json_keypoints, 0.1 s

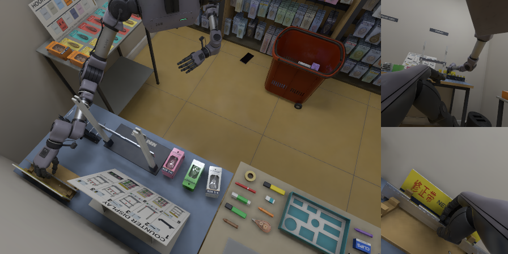R 561 -725 46, 29 -29 -91, 65 -64 41, 14, tips 15 32 124, 22 61 126, 5 61 125, -12 62 121, -31 63 110. L 81 39 53, -16 -87 -46, -76 41 -50, 96, tips 15 12 123, 26 -105 124, 5 -106 125, -16 -106 122, -40 -102 103. Base. Camera 1053 -194 1072, -46 13 -88, 29 96 -1
{"right": {"points": [526.7, -690.2, 155.6, 550.3, -714.2, 39.2, 572.2, -736.1, 53.1], "thumb": [15.2, 32.4, 124.1], "index": [21.7, 61.4, 125.5], "middle": [5.0, 61.3, 125.1], "ring": [-12.1, 61.7, 121.2], "little": [-31.3, 62.6, 109.7]}, "left": {"points": [100.9, 143.6, 108.2, 36.8, 62.5, 24.0, 125.4, 15.3, 82.1], "thumb": [15.0, 12.0, 123.1], "index": [25.9, -105.4, 124.4], "middle": [5.0, -106.2, 125.3], "ring": [-16.1, -106.3, 121.7], "little": [-39.7, -102.0, 103.2]}, "base": [0.0, 0.0, 0.000]}

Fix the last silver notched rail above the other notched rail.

{"right": {"points": [526.6, -690.2, 144.6, 550.4, -714.3, 28.2, 572.2, -736.0, 42.1], "thumb": [14.4, 32.3, 124.6], "index": [21.8, 61.4, 125.5], "ring": [-12.2, 61.6, 121.3], "little": [-31.7, 62.5, 109.8]}, "left": {"points": [101.1, 143.5, 108.2, 37.0, 62.3, 24.1, 125.6, 15.1, 82.2]}}
